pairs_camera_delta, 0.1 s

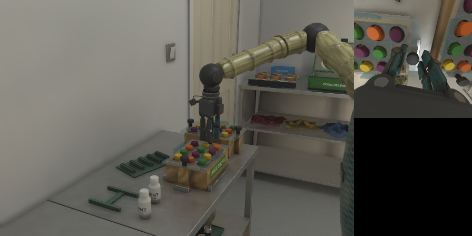R 126 66 1321, 1 95 30, 65 -24 73, 37. Base. Camera 1399, -1 -95 -30

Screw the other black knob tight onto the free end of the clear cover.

position x=+0 y=+1 z=+0 rotation rx=-0.3 ry=-24.3 rz=-7.7 | base forward=+0 left=+0 turn_left=+0.0
